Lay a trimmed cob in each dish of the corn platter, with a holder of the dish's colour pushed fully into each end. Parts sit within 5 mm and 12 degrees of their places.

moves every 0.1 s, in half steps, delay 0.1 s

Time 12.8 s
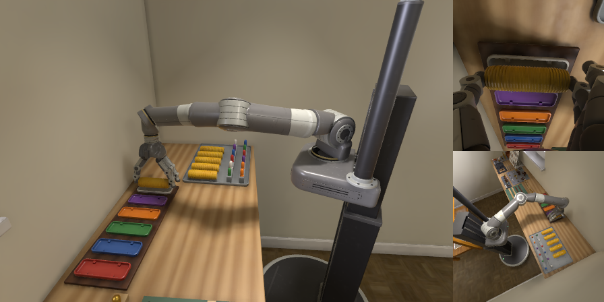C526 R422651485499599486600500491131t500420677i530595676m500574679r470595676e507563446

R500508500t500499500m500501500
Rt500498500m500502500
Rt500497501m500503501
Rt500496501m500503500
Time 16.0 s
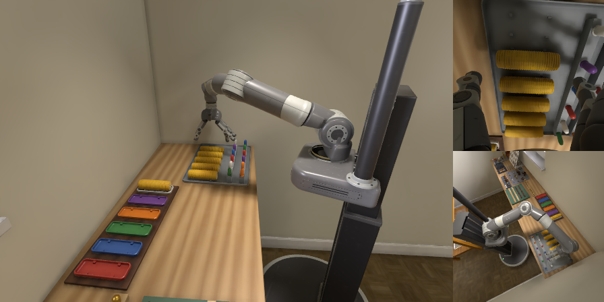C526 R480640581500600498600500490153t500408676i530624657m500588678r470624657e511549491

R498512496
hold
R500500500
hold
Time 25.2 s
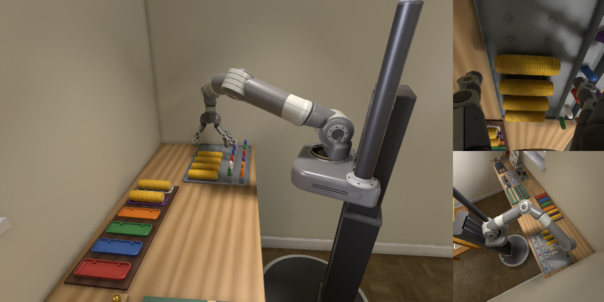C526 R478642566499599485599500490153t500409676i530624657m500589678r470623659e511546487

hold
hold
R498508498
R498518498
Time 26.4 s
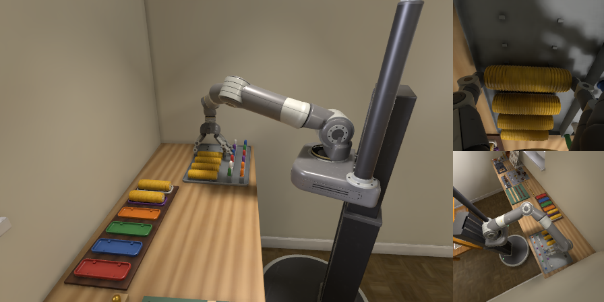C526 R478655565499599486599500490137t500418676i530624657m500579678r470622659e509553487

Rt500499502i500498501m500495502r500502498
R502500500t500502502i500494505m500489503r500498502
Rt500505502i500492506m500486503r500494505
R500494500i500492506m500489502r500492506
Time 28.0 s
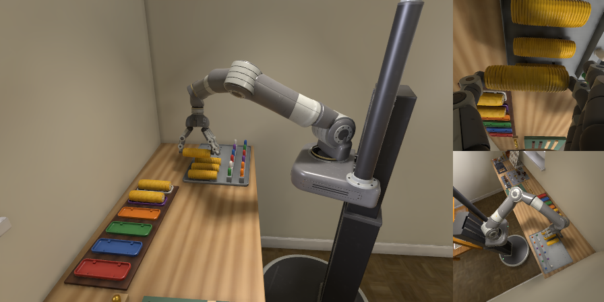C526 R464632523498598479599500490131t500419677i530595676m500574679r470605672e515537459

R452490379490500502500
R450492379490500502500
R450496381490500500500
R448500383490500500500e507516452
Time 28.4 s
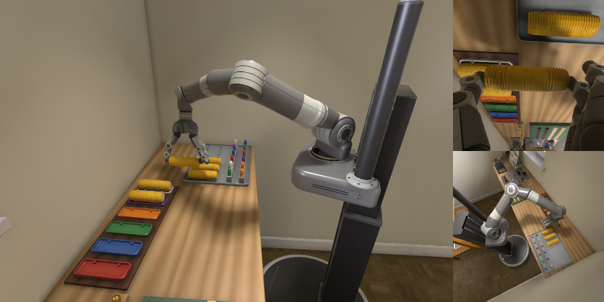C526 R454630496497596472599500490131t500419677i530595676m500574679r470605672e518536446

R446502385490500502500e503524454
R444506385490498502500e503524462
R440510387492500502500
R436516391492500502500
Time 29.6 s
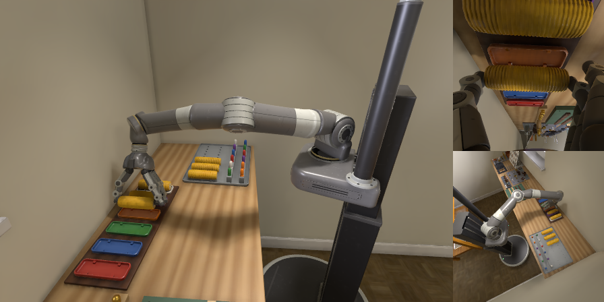C526 R418645443497591458600499490131t500419677i530595676m500574679r470605672e511560437

hold
hold
hold
hold
hold
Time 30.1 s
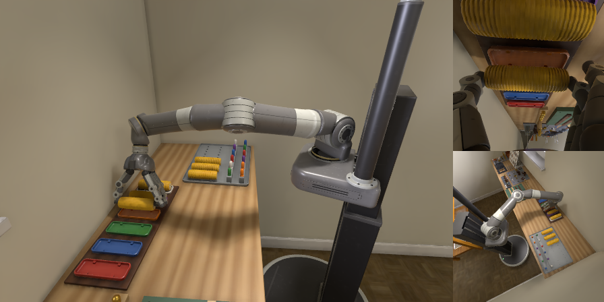C526 R418646443496591458599500490131t500419677i530595676m500574679r470605672e511561437

R500504502
R500510502
R500516502e494516500
R500520500
R500522500498500500500
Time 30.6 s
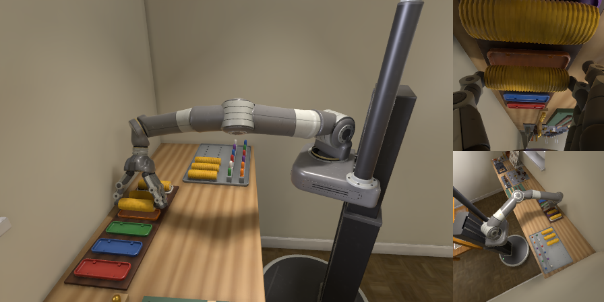C526 R418648444496591458599500490131t500419677i530595676m500574679r470605672e510562437

R500520500t500505501m500492501r500502499
R502514502500500500500t500502500m500497500r500501500
R502508500t500499500m500501500
Rt500498500m500502500
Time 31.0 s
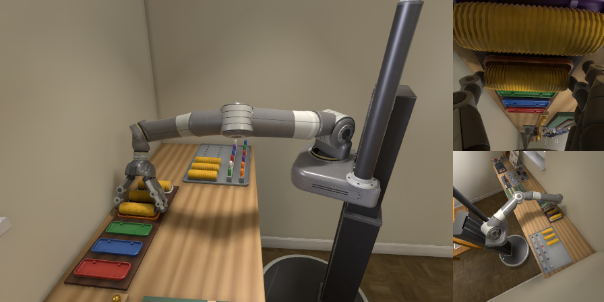C526 R418653444496591458599500490132t500419677i530595676m500574679r470606671e510565438

Rt500497501m500503501
Rt500496501m500503501
R500500500t500493500i500515492m500511500r500509494
Rt500494499i500519489r500515489
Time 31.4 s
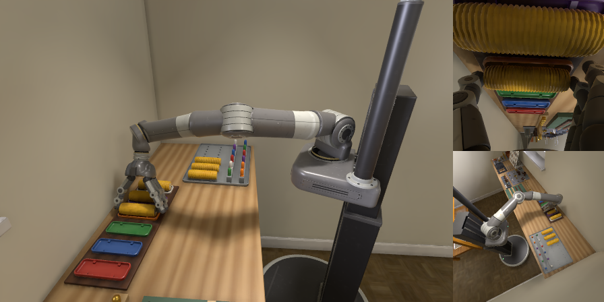C526 R418653443496591458599500490140t500415677i530595676m500578679r470605672e510565437

Rt500497499i500518489m500507499r500511492
R500498500t500499499i500515489r500506495
R500492502i500511491r500506495
R500482504i500508493r500507494
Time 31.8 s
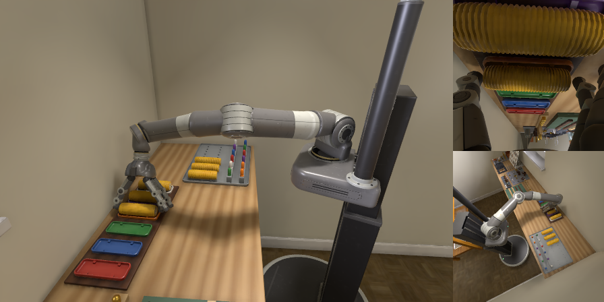C526 R418653443496591458599500490153t500410676i530616664m500588678r470617663e510565437

R502464508t500499500
R508450516r500503497
R533448537502500500500i500501499
R561456559504500500500e524442480
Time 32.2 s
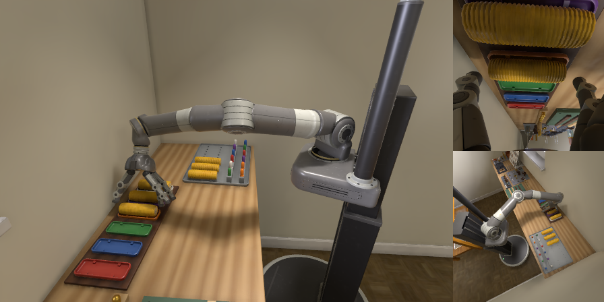C526 R419646445496591458599500490153t500409676i530624657m500589678r470624658e511560438

R574462584508500498500r500503497e522446486
R574470600512500496500r500504496
R570478609514500496500
R568482613514498496500
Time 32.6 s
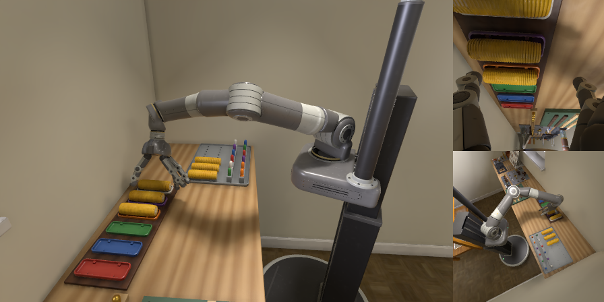C526 R433637463495593463599501489153t500409676i530624657m500589678r470622660e516548435

R566486615516498496500r500503497
R564488617516500496500e502482518
R562490617516500496500
R560494615516500496500
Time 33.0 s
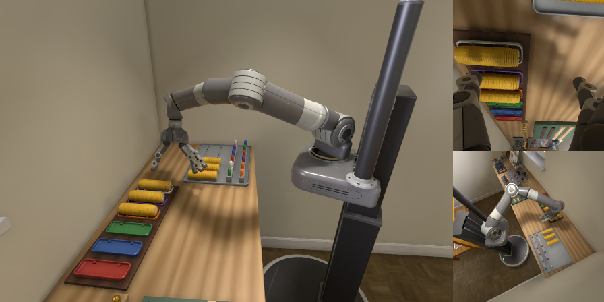C526 R447634488496596473599501490153t500409676i530624657m500589678r470621660e517541439

R560496617516500496500r500503497
R560498619518500496500
R558500619518500498500
R558504615516500498500r500503497e487508536
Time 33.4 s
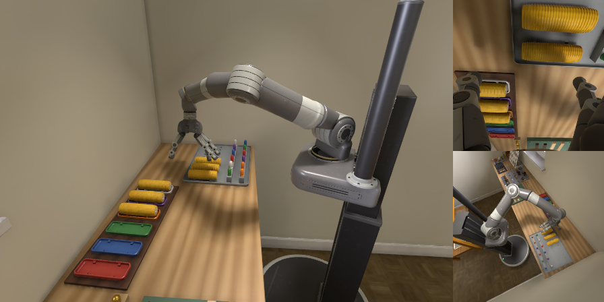C526 R461633514498599485599500490153t500409676i530624657m500589678r470620661e516538446

R556510613516500496500e485514540
R550516607514500498500r500503497e485518542
R540528583512500498500r500503497
R527536557508500498500r500506494
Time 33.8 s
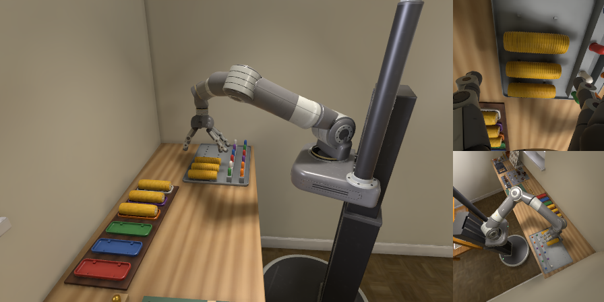C526 R473635539499600496600500490153t500409676i530624657m500589678r470618662e513540456

R511534528506500500500
R504528508
R502514498
hold
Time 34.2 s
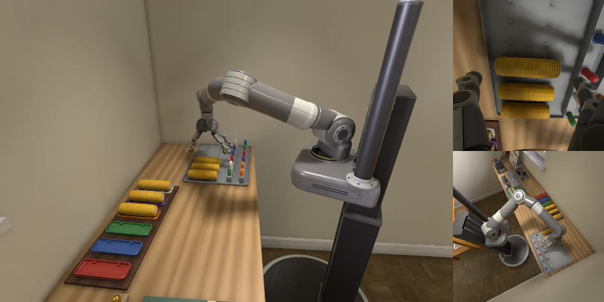C526 R476642547500600500600500490153t500409676i530624657m500589678r470619662e511545459

R498500500
hold
R500502500
R500508500
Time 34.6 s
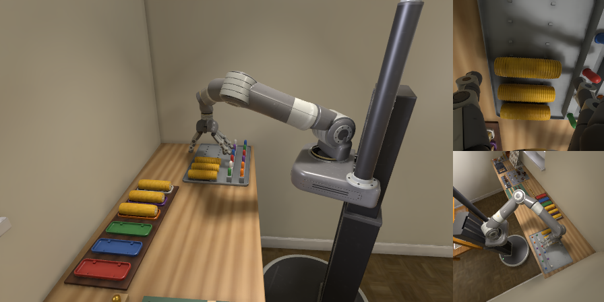C526 R476643547500600500600500490153t500409676i530624657m500589678r470619662e511545459

R500518500
R500530500
R500538500
R498538500
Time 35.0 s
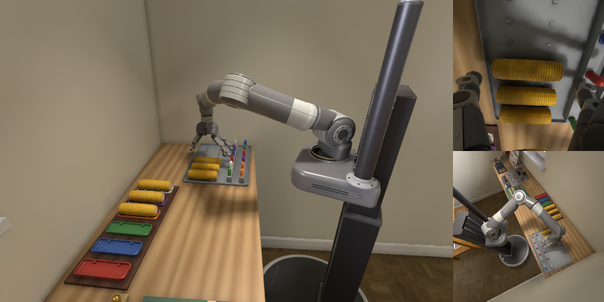C526 R476647547500600500600500490153t500409676i530624657m500589678r470619662e510547459

R500536500t500504500m500496500
R500526500t500512500m500488500
R500516500t500511500m500489500
Rt500510499m500489499
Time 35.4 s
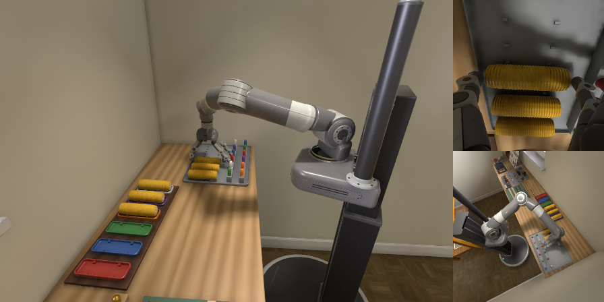C526 R476654547500600500600500490146t500414676i530624657m500583679r470619662e508551460

Rt500502500m500499500
Rt500499501i500498502m500495502r500505496
Rt500502502i500495504m500489503r500501499
Rt500505503i500492506m500487503r500496503
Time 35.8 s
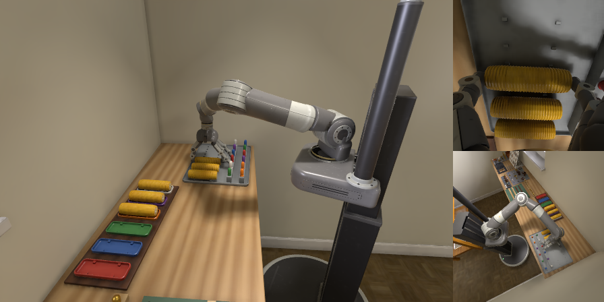C526 R476655547500600500600500490138t500418676i530624657m500579678r470619662e508552460

R500494500i500492506m500489502r500492506
R500486500t500510502i500492506m500487502r500494505
R500468500i500492505m500488501r500497502
R498452494i500492505r500499501
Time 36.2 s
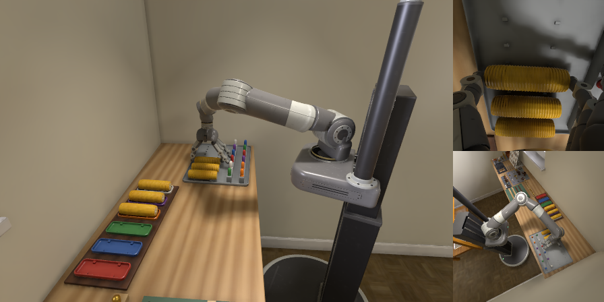C526 R476654547500600500600500490134t500418677i530615664m500575679r470610669e508551460

R489448468498500500500t500507501i500492505
R475454435496500500500i500494504m500487502r500497502e515478454
R462464407494500500500i500494504r500498501
R456474391492500500500i500494504m500488502
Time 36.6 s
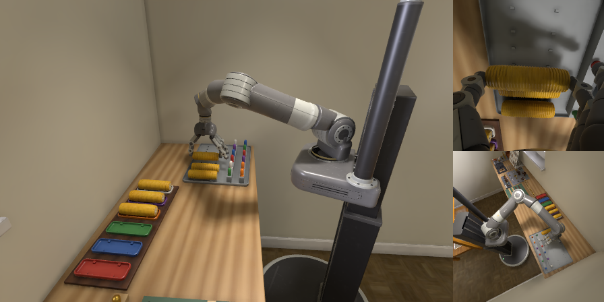C526 R473644540499600499600501490132t500420677i530605670m500575679r470609670e511545454

R454480385490500500500i500493504r500498501
R452482383488500500500i500493504r500496502
R452486383488500502500
R450490385486500502500r500496502e515498458
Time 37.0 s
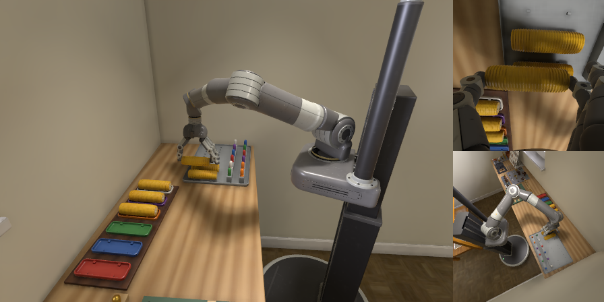C526 R463639515499600492600500490131t500420677i530598675m500574679r470605672e516542441

R450490385486500502500r500496502e513502464
R450492385486500502500e513504466
R450494385486500502500i500499500r500496502
R448494385486500502500
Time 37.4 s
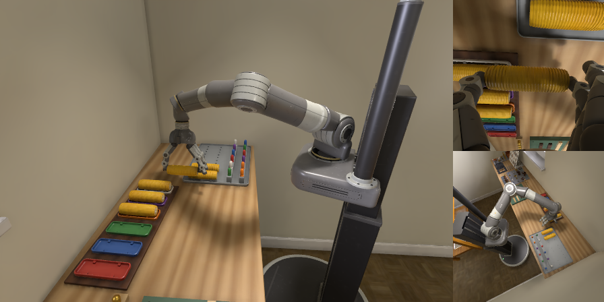C526 R452637488498598483599500490131t500420677i530595676m500574679r470600674e520542432

R448496385486500502500
R448498387486500502500
R446502387486500502500r500498500
R444502389488500502500e494530484
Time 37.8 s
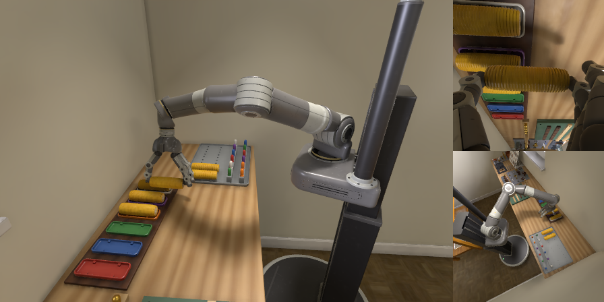C526 R441636462498596473599499490131t500420677i530594676m500574679r470598675e521544427

R442504389488500504500r500498501e492534486
R440508391486500504500e488540494
R440512401486500504500
R442518417490500504500
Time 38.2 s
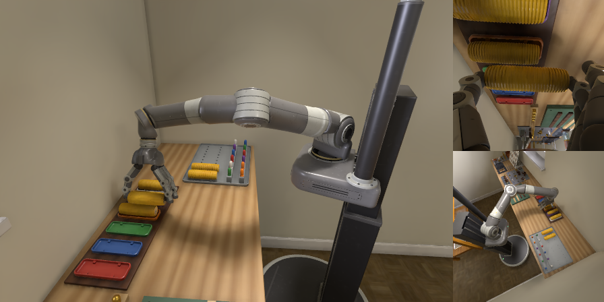C526 R428638437497593464599499490131t500420677i530594676m500574679r470596676e519552424

R449522443492500502500
R459526467494500502500
R474526489496500504500
R492520500
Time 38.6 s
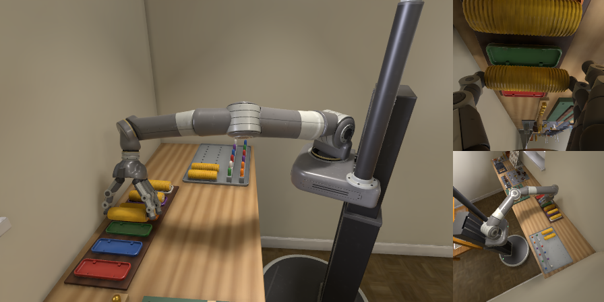C526 R417643422497591459600498490131t500420677i530594676m500574679r470595676e514563429

R500510504
hold
hold
hold
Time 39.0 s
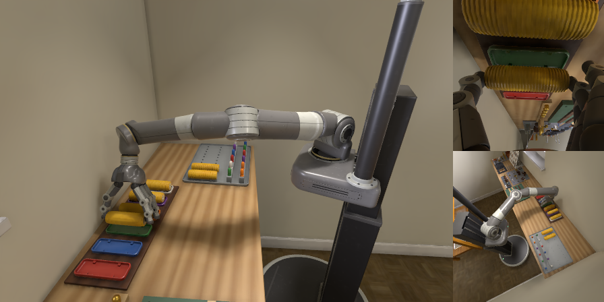C526 R416646422496591458600500490131t500420677i530594676m500574679r470595676e513564429

hold
hold
R500504502
R502510502
R502518502
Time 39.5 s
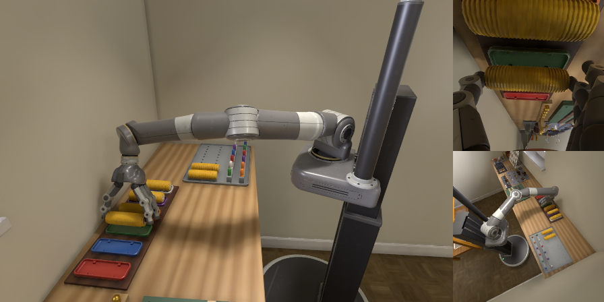C526 R416647422496591458600500490131t500420677i530594676m500574679r470595676e513564429

R500520500
R500520500
R500520500t500506501m500492501
R502516502t500502500m500497500
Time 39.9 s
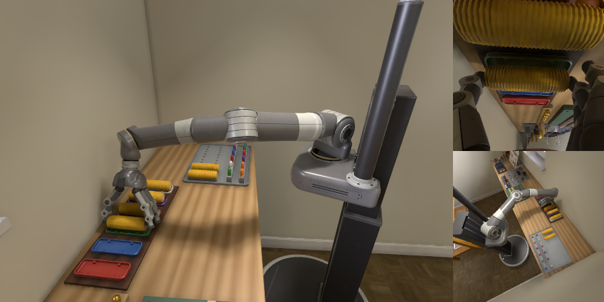C526 R416651422496591458600500490131t500420677i530594676m500574679r470595676e513567429

R500508502t500499500m500501500
Rt500498500m500502500
Rt500496501m500503501
Rt500496501m500503501
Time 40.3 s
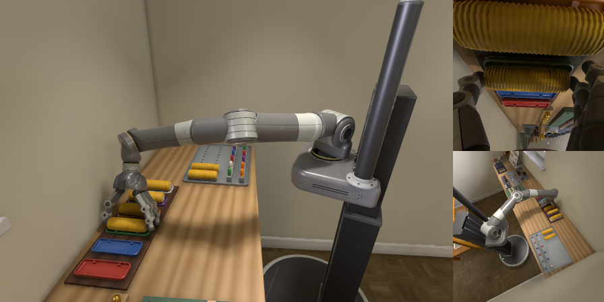C526 R416653422496591458600500490137t500417676i530594676m500577678r470595676e512568430

R502500500t500493500i500515492m500510500r500514492
Ri500520489m500510499r500520488
Ri500520488r500520487
R500498500i500515490r500515490
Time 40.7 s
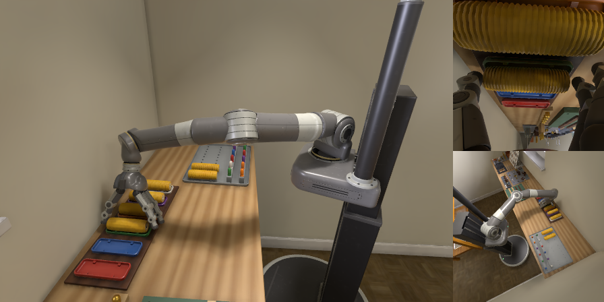C526 R416653422496591458600500490153t500410676i530610668m500588678r470610668e512568429

R500492502t500499500i500511491r500510492
R500482504i500507494r500506495
R502464508r500503497
R506450514i500502498r500503497e508474496
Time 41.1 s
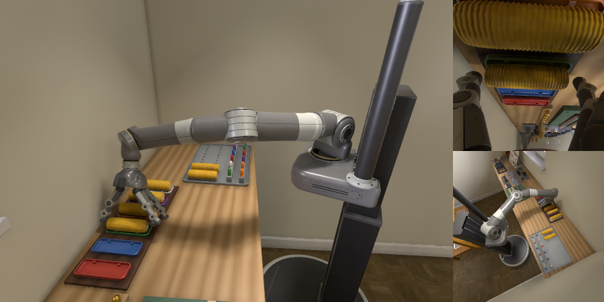C526 R416650423496591458600500490153t500409676i530623658m500588678r470620661e513567430

R532448525
R559456537502502498500i500501499r500503497
R579456552502504498500r500503497
R587458566504504498500r500503497
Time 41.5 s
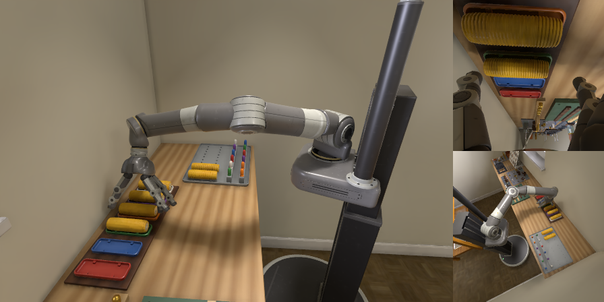C526 R425640429495591459599500489153t500409676i530624657m500588678r470619662e517556425

R589460574506504496500r500506494e540434481
R588462578506504496500e536442489
R588466580508504496500
R588468580508504494500
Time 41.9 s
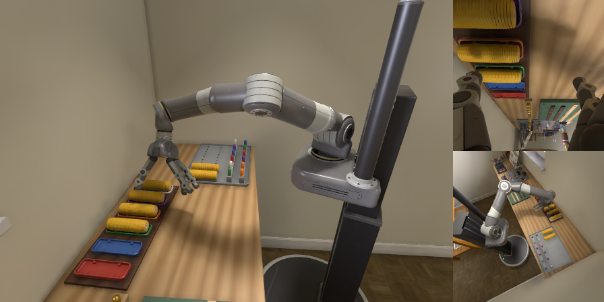C526 R444631446494592462599501485153t500409676i530625657m500588678r470618662e527541421

R586468580506506494500
R586468584508506494500
R586470584508506494500
R586470584508506496500e526460515
